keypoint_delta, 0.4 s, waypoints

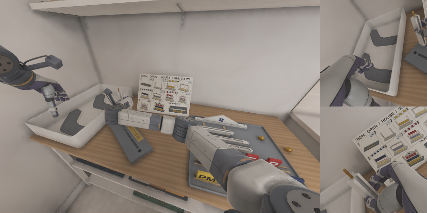R -244 359 580, -58 36 73, 78 -1 62, 18, tips 15 31 124, 23 63 125, 6 63 125, -10 43 56, -22 42 51. L -386 234 342, 0 100 0, 37 0 -93, 96, tips 15 12 123, 21 -106 124, 4 -106 125, -13 -107 122, -28 -104 102. Base. Head -22 35. Camera 544, 0 57 82, 100 0 0

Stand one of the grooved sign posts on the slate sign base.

R455506479510495511487495492t502513496i499495499m500496498r500500500l500500500 L500500500500499499500499499 B500500500
